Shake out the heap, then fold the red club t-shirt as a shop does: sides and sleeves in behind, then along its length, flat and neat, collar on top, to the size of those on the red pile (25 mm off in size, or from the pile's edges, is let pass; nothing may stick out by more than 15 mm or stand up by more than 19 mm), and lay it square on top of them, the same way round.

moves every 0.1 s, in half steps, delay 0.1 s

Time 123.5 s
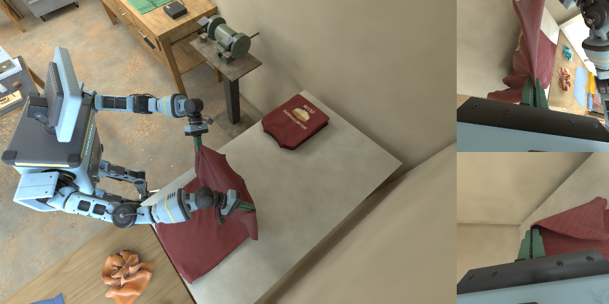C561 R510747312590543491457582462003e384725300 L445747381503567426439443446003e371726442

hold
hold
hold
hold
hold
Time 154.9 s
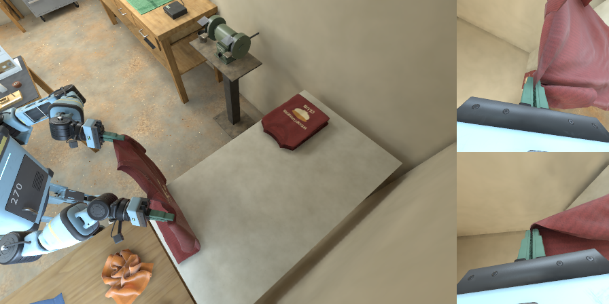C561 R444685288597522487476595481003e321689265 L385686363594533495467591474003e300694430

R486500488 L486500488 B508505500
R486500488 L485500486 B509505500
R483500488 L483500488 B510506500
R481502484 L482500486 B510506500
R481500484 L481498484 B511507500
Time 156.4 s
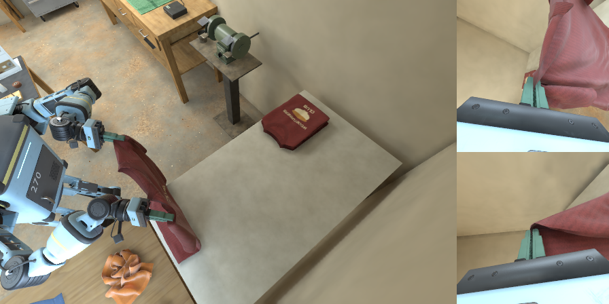C561 R444686288597522487476595481003e330692249 L385686363594533495467591474003e319691438

R474498479 L473500480 B515509500
R475502476 L474500479 B515509500
R474502479 L474500479 B514508500
R474500479 L473498478501500502500 B514508500
R473500478 L473500478 B514509500
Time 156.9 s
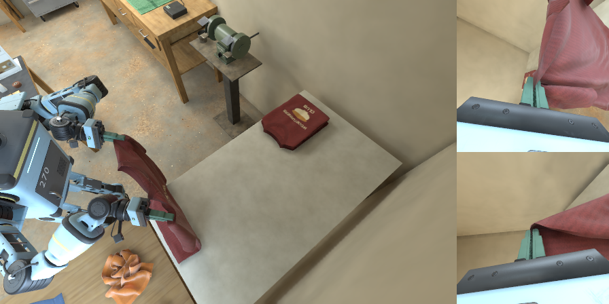C561 R444685288597522487476595481003e333693247 L385685363594534495466591474003e328690439

R474500479 L474500479 B514509500
R477500482 L477502482 B514508500
R477500482 L477500482 B514508500
R476502478501500502500 L477500480 B513508500
R476502481 L476500481 B512507500
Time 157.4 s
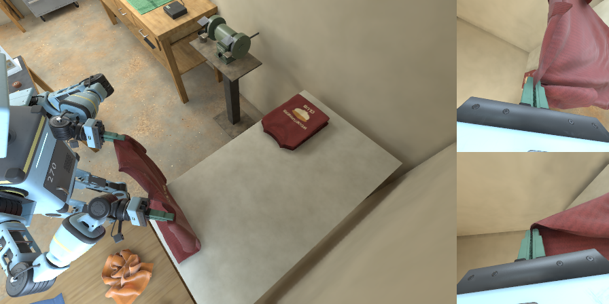C561 R444686288597522487475595481003e335694245 L386686363594534495466590474003e336689440

R478500484 L477500482 B512507500
R480498483 L480498483 B512507500
R482500486 L481500484 B511507500
R482500486 L482500486 B510506500
R482500486 L482498486 B509505500
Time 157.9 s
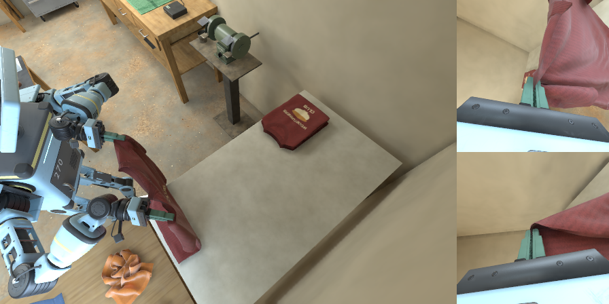C561 R444686289597522487476595481003e336695245 L386686363594534495466590474003e342688440

R484500485 L482498486 B509505500
R486500488e485494486 L485500486 B508505500
R487500490 L488500491 B507505500
R488498491 L490500493 B506504500
R490500493 L488500491 B506503500
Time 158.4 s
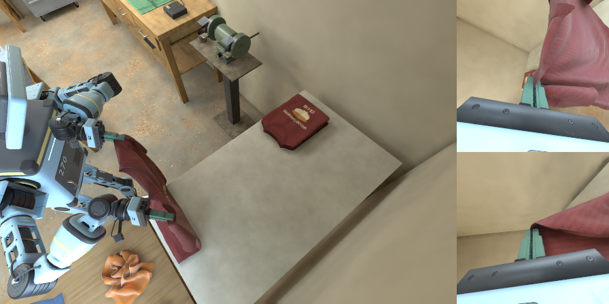C561 R444685289597522487476595481003e336694244 L386686363594534495466590474003e346687440

R491500492 L490500490 B505503500
R494500492 L492500493 B504502500
R495500496 L494500499 B503502500
L496498498
hold
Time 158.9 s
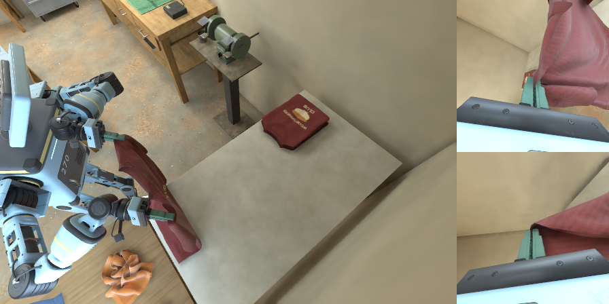C561 R444686289597522487476595481003e336695244 L386685363594534495466590474003e348686439

R499500498 L499500498
hold
hold
R500498500
hold
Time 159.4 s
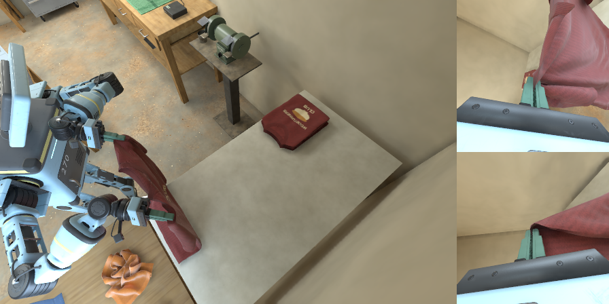C561 R444685289597522487476595481003e336695244 L386686363594534495466590474003e348686439

hold
hold
hold
hold
hold
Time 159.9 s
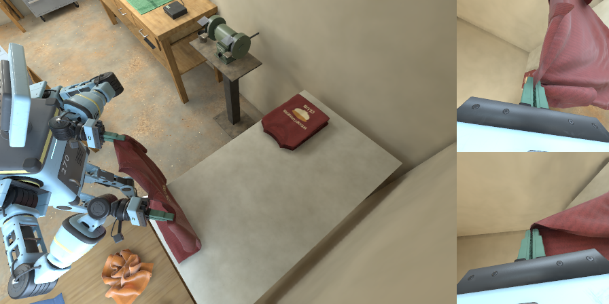C561 R444685288597522487476595481003e336695244 L386686363594534495466590474003e348686439

R510508510 L510510510500498503500
R523520520498498501500 L523520520499496506500
R540534533498498504500 L539532531496494508500
R549540538498498504500 L547538539494494509500
R553544543497498502500 L551544541496492511500
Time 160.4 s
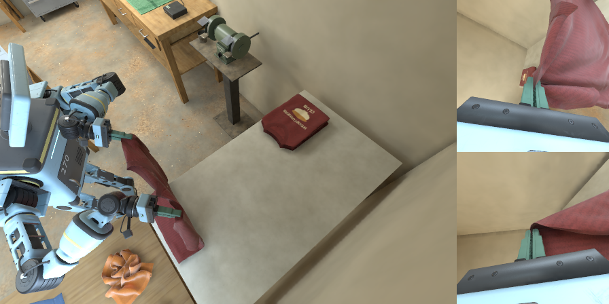C561 R453693296596525488473594480003e342696250 L394693370592540499462587470003e348692444

R551542544497498502500 L550544543497492512500
R550542543498498504500 L550544543498492511500
R551542541498498504500 L550544543497492510500
R551544544498498504500 L550542543496492511500
R550542543497498502500 L550542543494494512500
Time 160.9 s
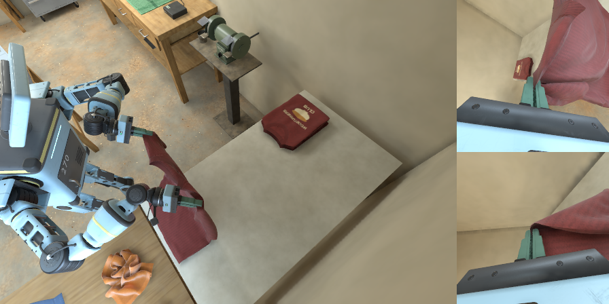C561 R467705308595528490470593477003e353700263 L408705382587550505455582465003e347699451

R550542543497498502500 L548542544496494511500e494518525
R551542541497500502500 L548544544496496511500e492516523
R551542541497500502500 L550544543494496512500e494518519
R550544543496500505500 L550544543494496512500
R550544543 L550544543496496511500
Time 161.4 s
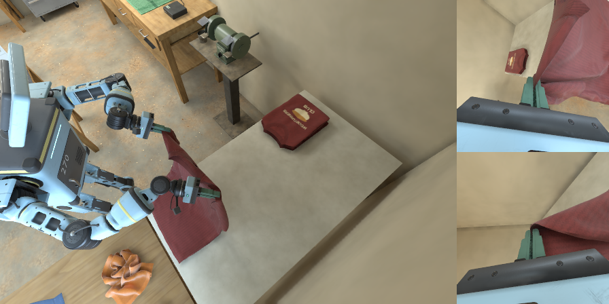C561 R479716318594531489467591475003e362703282 L421717392581558506448576460003e346705457

R549536541497500502500 L546538541496496511500
R540534533 L538534534496496508500
R528524524498500501500 L526524525498498507500
R513510510 L512512513
R502502503 L502502503
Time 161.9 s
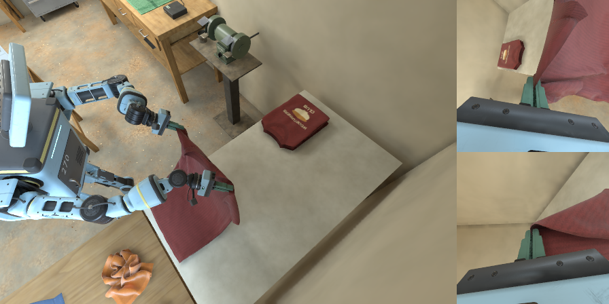C561 R489724326594532489466590473003e365706301 L430724400576564506444571457003e345708458

hold
hold
hold
hold
hold
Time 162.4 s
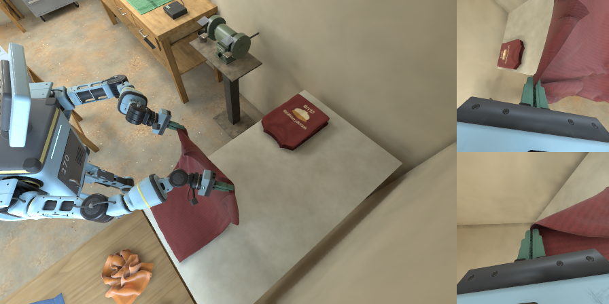C561 R489724326594532489466590473003e365706301 L430725400576564506444571457003e345708458

hold
hold
hold
hold
hold
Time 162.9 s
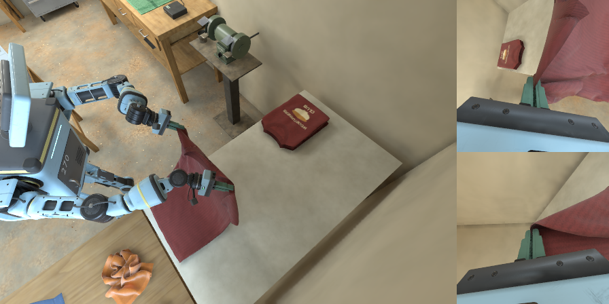C561 R489724326594532489466590473003e365706301 L430724400576564506444571457003e345708458

hold
hold
hold
hold
hold
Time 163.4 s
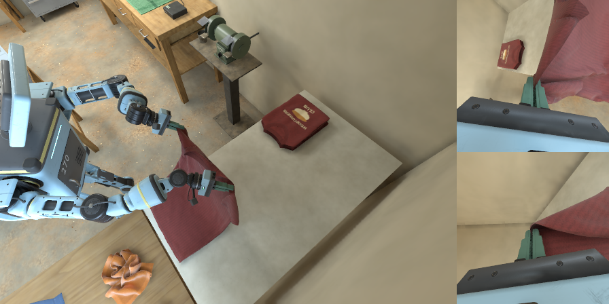C561 R488724326594532489466590473003e365706301 L430724400576564506444571457003e345708458

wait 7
L500500500
R502514499498500501500e503506498 L502512499e503518498
R503536500498500504500e509522488 L503532500500500503500e509548496
R503556500e516544475 L503550500e516576495
R503556500e517554467 L503552500e518586497
R500552500e516558468 L499552498e516588495
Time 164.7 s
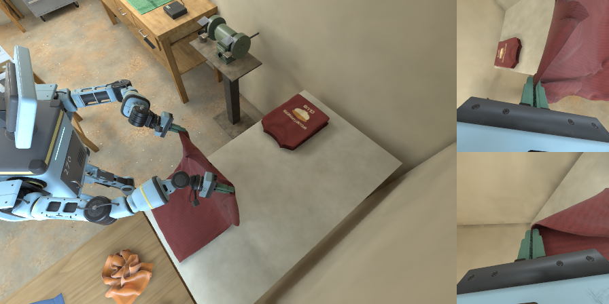C561 R489734326593535488464589473003e368714297 L430733400575566506443570457003e348723458

R497542500e512554473 L497544500e514578495
R499534498e510548480 L499538498e514564495
R500532500e510546483 L500532500e512556496
R500532500e508546484 L500532500e511556494
R498528501e508544487 L500532500e510554493
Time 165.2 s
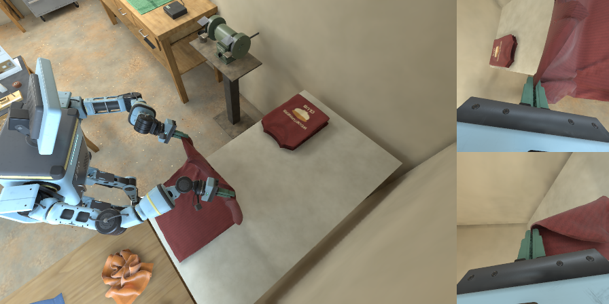C561 R489747325593534488464589473003e371728291 L430746400576565506443570456003e351742456

R500528500e506542488 L499532498e508554494
R500534500e507546490 L497534500e507558492
R500532500500500497500e506548491 L500534500500500497500e506560491
R500526500e504544492 L500528500e506554491
R500516500e504538492 L500518500e509546488
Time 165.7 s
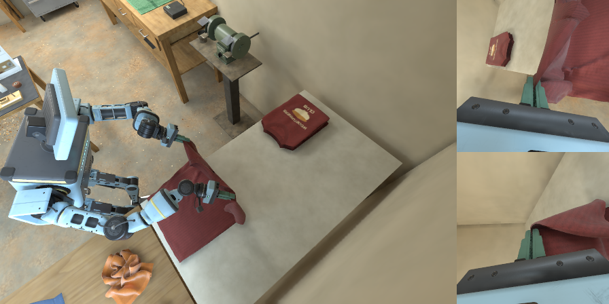C561 R489754325594533489465590473003e372741289 L430754400576564506444571457003e353757454

R498504501e502522496 Le506528488
R498496501 L499498498
R500496500
R500506500 L498506501
hold
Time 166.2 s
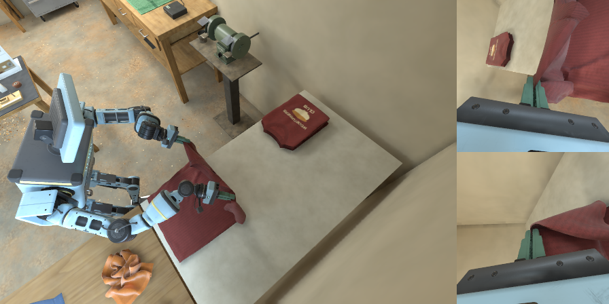C561 R489755325594533489465590473003e373743288 L430755400576564506444571456003e354760453

hold
hold
hold
hold
hold
